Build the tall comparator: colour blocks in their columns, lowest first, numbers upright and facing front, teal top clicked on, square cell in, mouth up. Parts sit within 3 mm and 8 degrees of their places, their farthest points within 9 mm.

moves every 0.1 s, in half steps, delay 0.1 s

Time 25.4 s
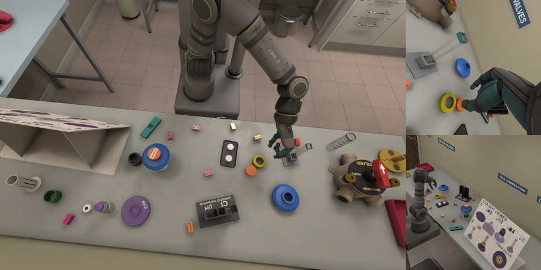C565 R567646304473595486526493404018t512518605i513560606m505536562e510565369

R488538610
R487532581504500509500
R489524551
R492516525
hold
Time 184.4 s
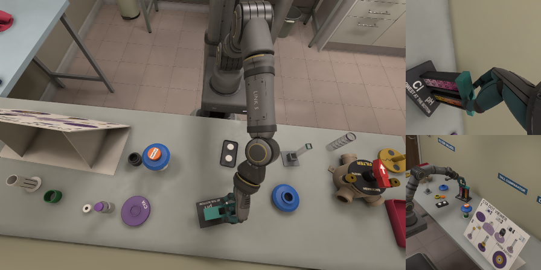C565 R521638253444582489519500402016t514519604i513556605m505538553e535573357

R498486500
hold
hold
hold
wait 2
R499506498500498502500
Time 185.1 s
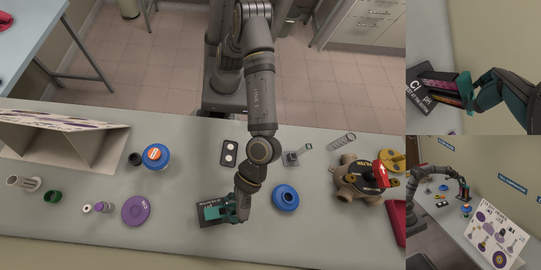C565 R521636253444582489519500402016t514519604i513556605m505538553e535573358

R499514498500494502500
R499518498
R498516500
R498510500t500514497
hold
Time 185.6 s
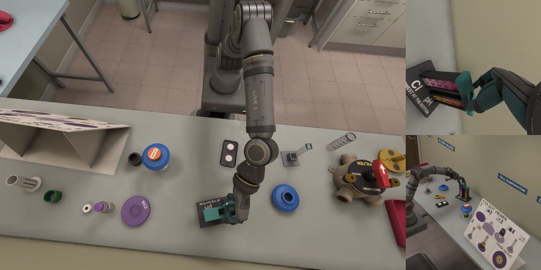C565 R520639252444582488521500402016t514519604i513556605m505538553e535573357

hold
hold
R498500500
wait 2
R498502500t502525492i504477491m500500501
R498504500t504537484i507465482
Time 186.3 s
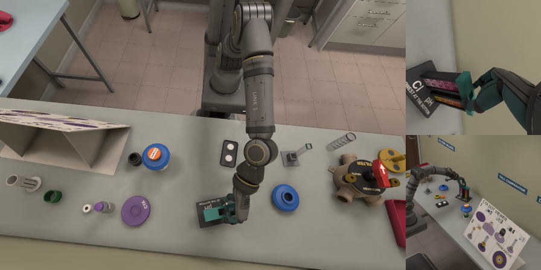C565 R521639252444582488521500402016t513518604i513556605m505538553e535573357

R498508500t504540480i506462478
R500514500
R498516500m500500499
R498522500
R496524499t506539481
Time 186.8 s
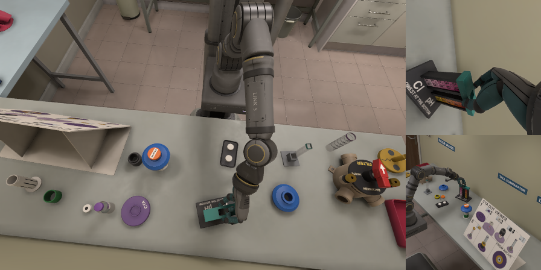C565 R521640252443581487521499402014t512520604i513556605m505538553e535573357

R496528499502500500500
hold
hold
hold
hold
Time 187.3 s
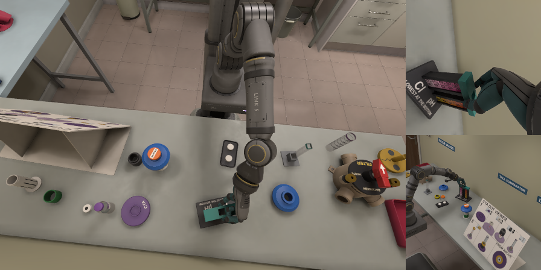C565 R521641253443581487521499402014t510520604i512556605m505538553e536573356

R495514497
R495504497
R495498497
R495492497
R497490497
R497490497
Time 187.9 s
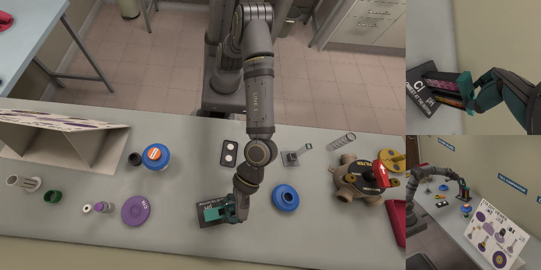C565 R521640252443581488521500402014t513520604i513556605m505538553e535573357

Rt504539481
hold
hold
R500494502
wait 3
R500496502t500522493i503478492
R500498502t500499500i500499500
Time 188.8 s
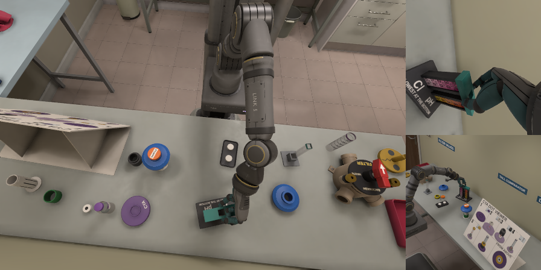C565 R520640252443581488521500402014t514520604i513556605m505538553e535573357

R500500502i500501500
Rt500499500i500501500
Rt500499500i500501500
Rt500498500i500502500
Rt500493500i500508500m500499504
Rt499494500i499509499m500500505
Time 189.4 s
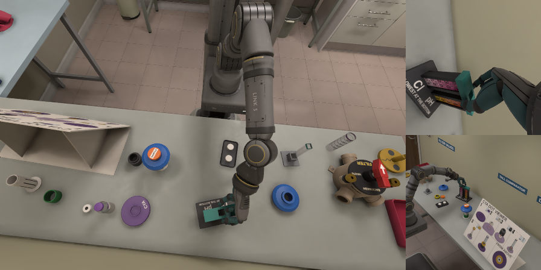C565 R520640252443581488521500402019t514517604i513560606m505538553e535573357

Rt499496500i499506499m500500505
Rm500500505
Rm500500505
Ri500499500
Rm500500502
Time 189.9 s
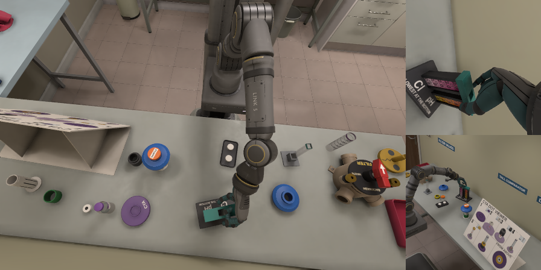C565 R520640252443581488521500402028t513511604i513567605m505537560e535573357

hold
Rt500501500
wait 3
R498492500t500505500i500495500
R500482498
R503466495496500493500t499501500i500499500
R509456488492500483500t500511498i501490498m500500499
R517452480487500470500t500501500i500499500m500500501
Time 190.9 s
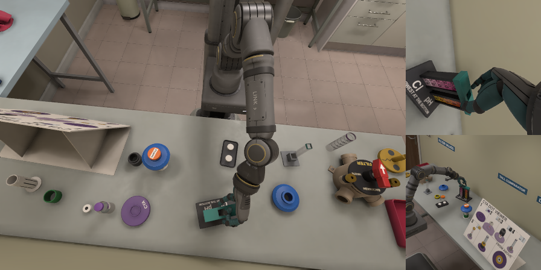C565 R521638252444582487521500402022t513516604i513563605m505537562e535573357

R528458472483500461500t501509499i501491499m500500499
R536466470485500455500t500497501i500503501m500500501
R544474472485500453500
R551480484490500450500
R556484498494500449500
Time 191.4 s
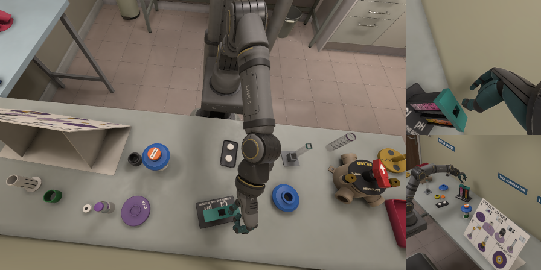C565 R527630247465591479519485403016t513519604i513559605m505537562e531572358

R562486516498500450500
R566488533502500449500
R572490557506500450500
R578488575508500451500
R581488595512500453500
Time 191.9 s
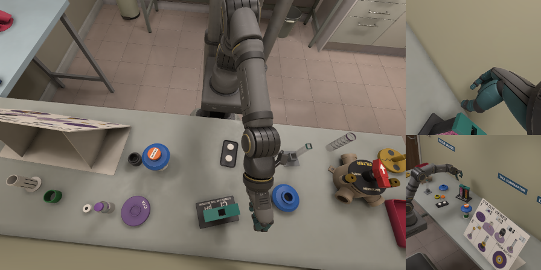C565 R541628250498598478512478403019t513518605i513561605m505537562e527571362

R583488605515500456500
R583488612518500459500
R583488614520498462500
R585490614523498465500
R585490614523498467500
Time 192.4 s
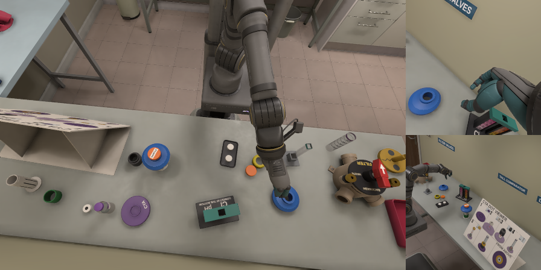C565 R558625271527595487506485401019t513518605i513561605m505537562e530565377

R587494613524500471500
R588498611523500475500e576504585
R586510600517498482500e567510579
R579522586
R560528558
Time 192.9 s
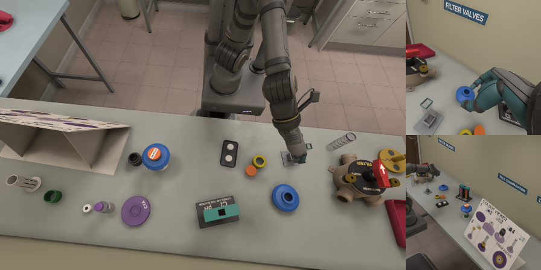C565 R576624293545589500505498400019t513518605i513561605m505537562e544564394

R537526534502500499500
R517518515
hold
hold
hold
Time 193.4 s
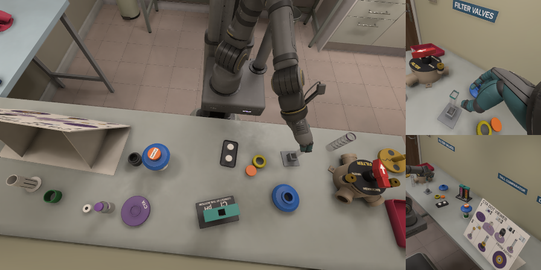C565 R585629301547588502505500400019t513518605i513561605m505537562e548565400

hold
hold
hold
R497498495
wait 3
R498500500
hold
hold
R506506500
R515514500
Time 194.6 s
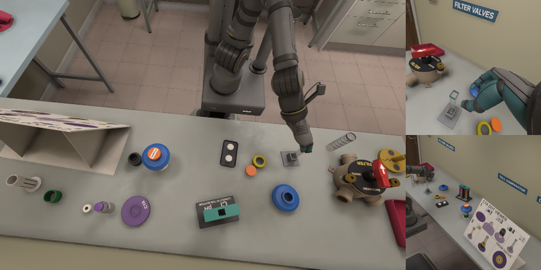C565 R585629301547588502505500400019t513518605i513561605m505537562e548565400

R527526501
R533534500
R535536501500502500500
R531534501
R522526501
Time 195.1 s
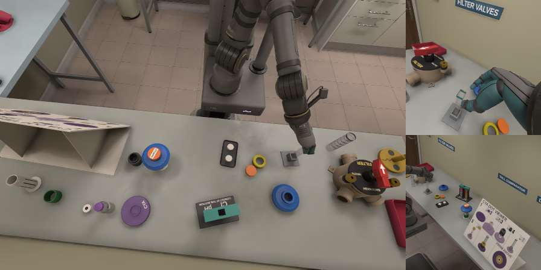C565 R590634301547588502505500400019t513518605i513561605m505537562e546564396

R513516499
R506508500
hold
hold
hold
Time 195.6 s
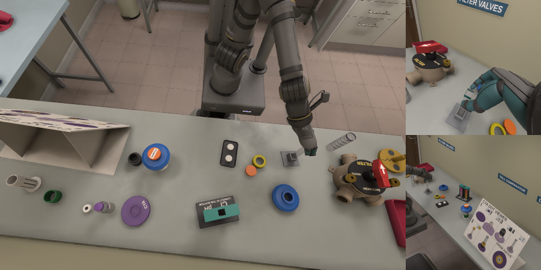C565 R593637301547588502504500400019t513518605i513561605m505537562e545564394

hold
Rt500506500i500496500
hold
Rt500506500i500496500
Rt500505500i500496500
Rt500504500i500496500
Rt500504500i500496500
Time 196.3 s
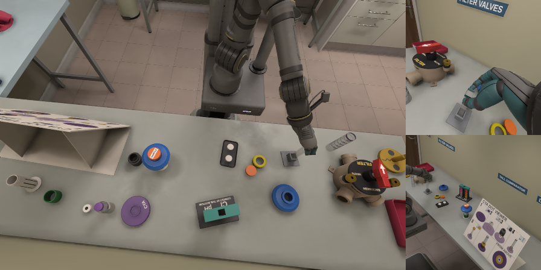C565 R593637301547588502504500400010t513524605i513557605m505537562e545564394

Rt500505500i500496500
Rt500501500i500499500
Rt500504498i500496498m500500499
Rt500508497i501492497m500500497
hold
Rm500500497
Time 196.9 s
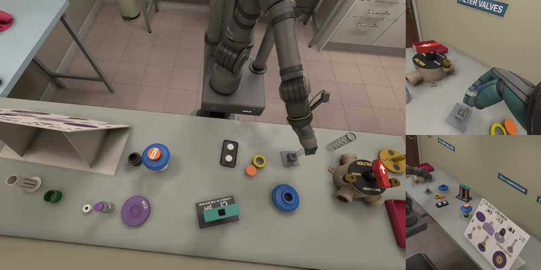C565 R593637301547588502504500400006t513527604i513553605m505537561e545564394

Rm500500497
hold
Rt501507498m500500497
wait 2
R499492498m500500498
R499478498
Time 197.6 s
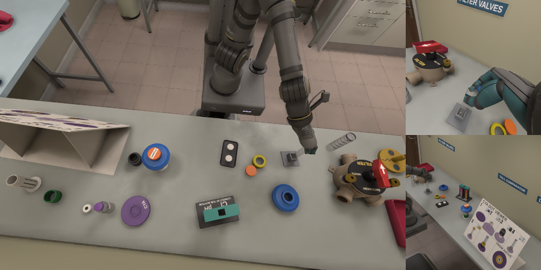C565 R593637301547588502504500400005t513527604i513553605m505537556e545564394

R497448497
R490422489m500501498
R469416461
R444428428500504498500
R424444407503518497500
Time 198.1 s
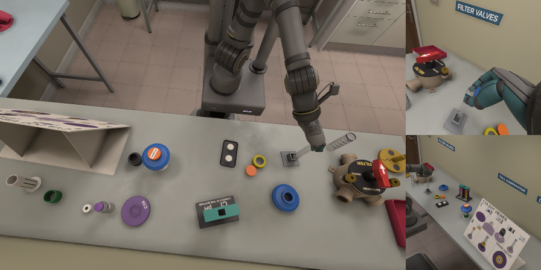C565 R591626299547588502504500400006t513527604i513553605m505538553e548564398

R418456399506532493500
R419456403506544491500
R417452405505548489500
R416450409503550488500
R413450412501552488500
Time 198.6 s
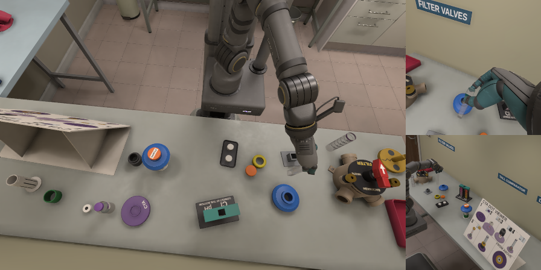C565 R576616280551586494481504402006t513527604i513553605m505538553e536563384

R411452420503552488500
R410454430503552488500
R407454442503552488500
R405458451501552490500
R401462461500552490500
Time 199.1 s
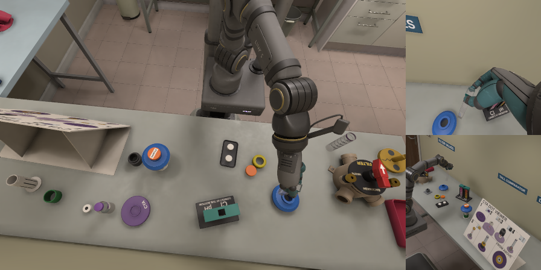C565 R558607264553582478449509414006t513527604i513553605m505538553e527566375

R396468470500550490500
R392474477501550488500
R388480484499550487500
R388488493499552487500
R387498496499552489500
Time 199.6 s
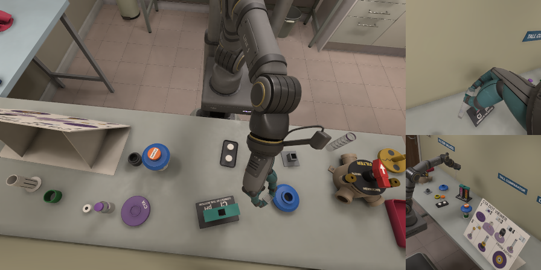C565 R537601258548578460424515437006t513527604i513553605m505538553e526566373

R393506500497550489500
R397514501497550489500
R412520505497548489500e490500500
R429524505496546491500
R452522502498536493500
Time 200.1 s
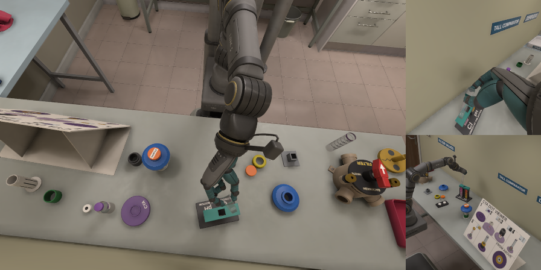C565 R517603258538574444409521465006t513527604i513553605m505538553e525566374

R471518501
R485512500500512498500
hold
R496502499500502500500
R498500500
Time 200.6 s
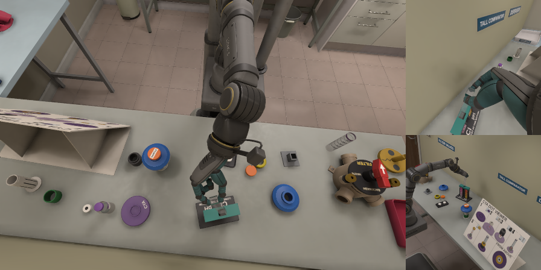C565 R512606258532572439405523478006t513527604i513553605m505538553e524566373

hold
hold
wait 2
R500500502497500497500
R501500502495502497500
R501506502
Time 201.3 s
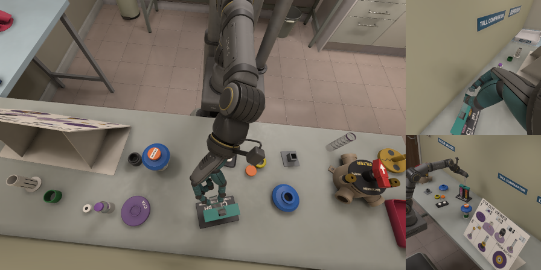C565 R512606258532572438405523478006t513527604i513553605m505538553e524566373

R500510502496500499500
R498516500
R498514500
R496512501
R495506503
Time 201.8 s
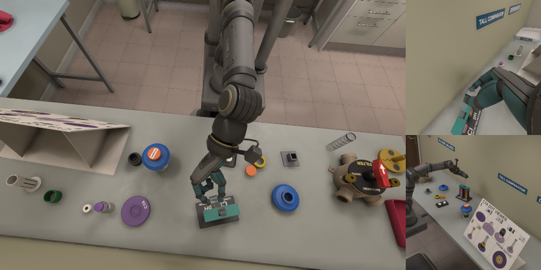C565 R512608258533570437406524477006t513527604i513553605m505538553e525566374

R488502507
R485500509
R485502509502500500500
R493502504503500503500
R505502497508500510500
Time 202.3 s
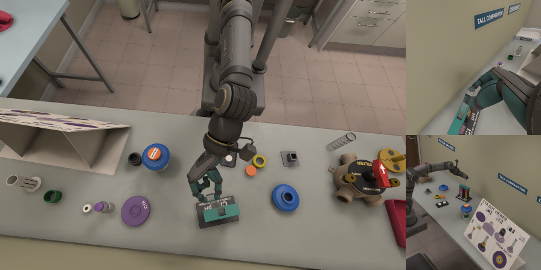C565 R510609260533570437406524477006t513527604i513553605m505538553e525566375

R517500488512500517500
R528500480515500522500
R531500477516502525500
R528502478515502524500
R525504482512500519500
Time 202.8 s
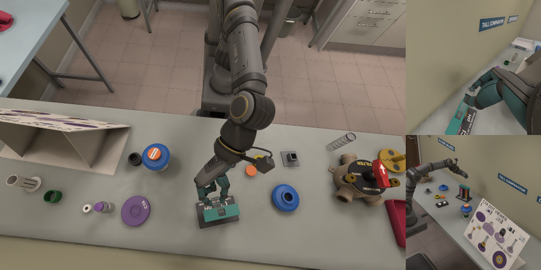C565 R514609257523579443403514479006t513527604i513553605m505538553e525567371

R523506483510500517500
R522508485509500515500
R522512485509500515500
R520512485509500513500
R513510489506500510500
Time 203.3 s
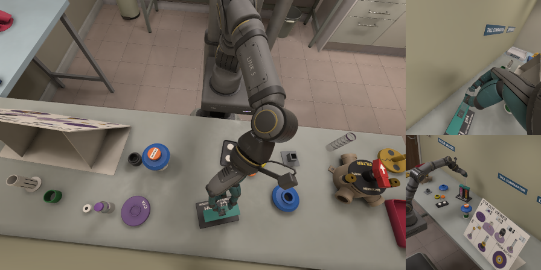C565 R518611254514585449402504480006t513527604i513553605m505538553e525570364

hold
hold
R500500500
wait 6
R500504502
R500510500
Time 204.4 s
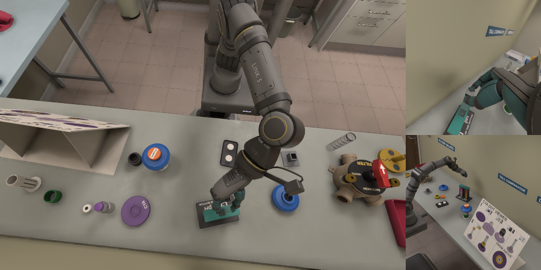C565 R520612253511586451402501480006t513527604i513553605m505538553e526571361

R500524500
R500540498
R500554498
R500564498
R500568498
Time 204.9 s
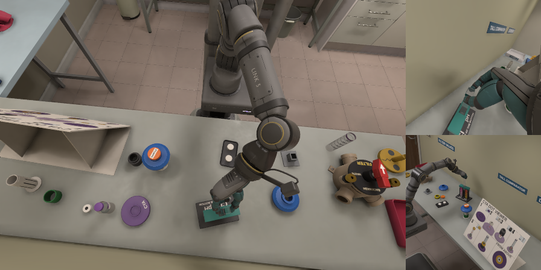C565 R520617253511586451402501480006t513527604i513553605m505538553e526571361

R500568498
R500564498
R500558500
R498548500
R500536500
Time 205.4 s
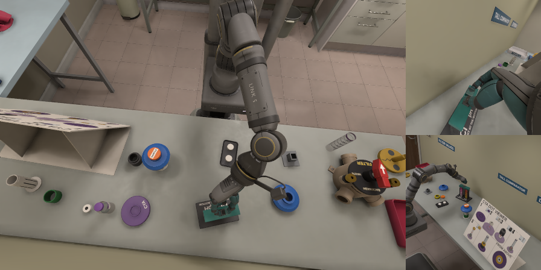C565 R520630253511586451402501480006t513527604i513553605m505538553e526573359

R500524500e492506492
R500514500
hold
hold
hold
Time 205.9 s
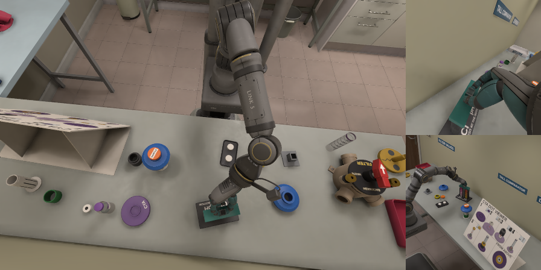C565 R520636253511586451402501480006t513528604i513553605m505538553e525574357

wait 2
Rt500504499i500497499
Rt500499500i500499500
Ri500501500
Rt500498500i500501500
Rt500498500i500502500
Rt500497500i500503500
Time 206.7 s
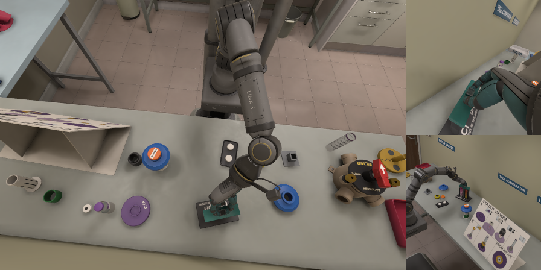C565 R520636253511586451402501480008t513526604i513555605m505538553e525574357

Rt500493500i500506500m500499503
Ri500505500m500500505
Rt500495500i500503500m500500505
Rm500500505
Rm500499504
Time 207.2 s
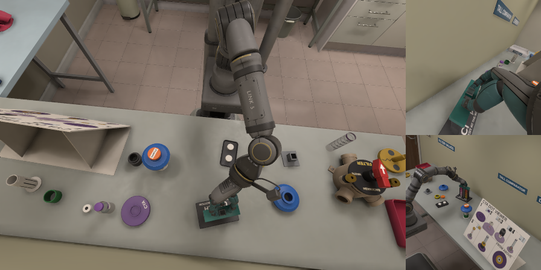C565 R520636253511586451402501480018t513519604i513561605m505538558e525574357

Rm500499504
hold
hold
R498494500t500493500i500506500
R498484500t500488500i500512500
R499464498t500486500i500514500
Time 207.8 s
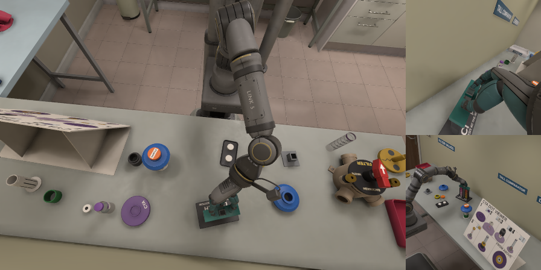C565 R520635253511586451402501480022t512515604i513564605m505537562e525574357

R499442496
R499418487
R499402481
R500398485
R499404496
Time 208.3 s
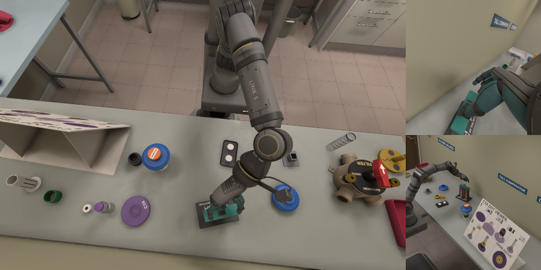C565 R520622251511586451402501480040t512504604i513576605m505537562e525573358

R500430510
R500458516
R499482514
hold
hold
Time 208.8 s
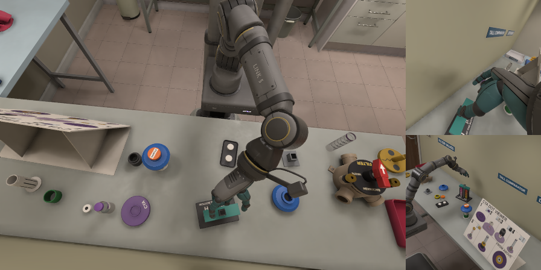C565 R520611252511586451402501480040t512503604i513576605m505537562e526572360

hold
hold
hold
hold
hold
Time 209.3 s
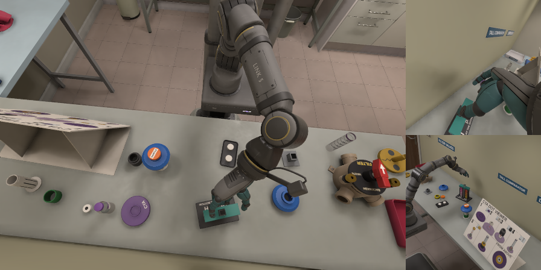C565 R520611253511586451402501480040t512503604i513576605m505537562e526572361

hold
hold
hold
hold
hold
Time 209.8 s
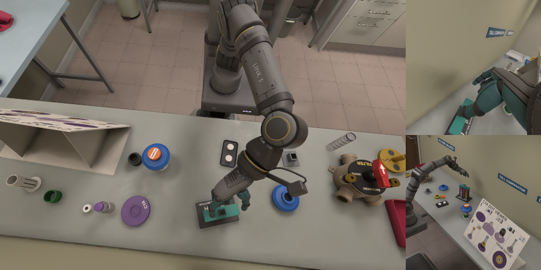C565 R520611253511586451402501480040t512503604i513576605m505537562e526572361

done
